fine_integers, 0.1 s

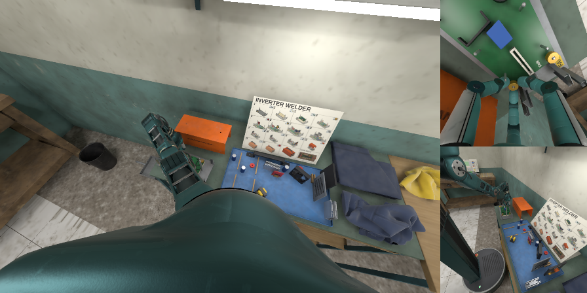R 471 345 40, 0 14 -99, -16 98 14, 18, tips 0 -17 152, 15 9 152, -15 9 153. Base. Camera 98 13 754, 53 10 -84, 19 -98 0
47066,34478,4004,-2508,31115,2213,1816,0,-1739,15226,1492,862,15248,-1517,876,15252,0,0,0

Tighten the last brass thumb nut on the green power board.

47036,34450,3969,-2238,31138,2208,2900,0,-2252,15222,1916,1118,15230,-1990,1131,15244,-2,-1,1
